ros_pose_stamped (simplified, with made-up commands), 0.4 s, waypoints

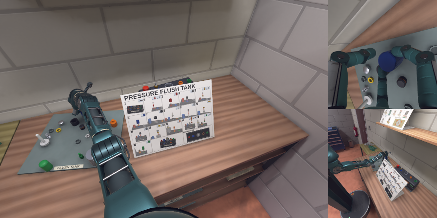R 692 452 94, 41 42 -81, -56 -59 -59, 36, tips 0 -23 150, 24 14 151, -25 14 152. Base. Camera 112 0 646, 71 0 -70, 0 -100 0
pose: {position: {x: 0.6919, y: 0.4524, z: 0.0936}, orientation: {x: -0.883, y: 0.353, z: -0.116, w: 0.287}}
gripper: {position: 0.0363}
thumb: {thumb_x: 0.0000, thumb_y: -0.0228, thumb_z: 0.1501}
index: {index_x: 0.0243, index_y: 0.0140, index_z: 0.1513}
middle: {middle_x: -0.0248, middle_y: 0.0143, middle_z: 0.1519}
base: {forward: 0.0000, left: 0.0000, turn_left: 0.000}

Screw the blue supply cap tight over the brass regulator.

pose: {position: {x: 0.6891, y: 0.4221, z: 0.1834}, orientation: {x: -0.889, y: 0.338, z: -0.112, w: 0.289}}
gripper: {position: 0.0215}
thumb: {thumb_x: 0.0000, thumb_y: -0.0233, thumb_z: 0.1501}
index: {index_x: 0.0159, index_y: 0.0092, index_z: 0.1482}
middle: {middle_x: -0.0158, middle_y: 0.0089, middle_z: 0.1485}
base: {forward: -0.0001, left: 0.0000, turn_left: 0.000}
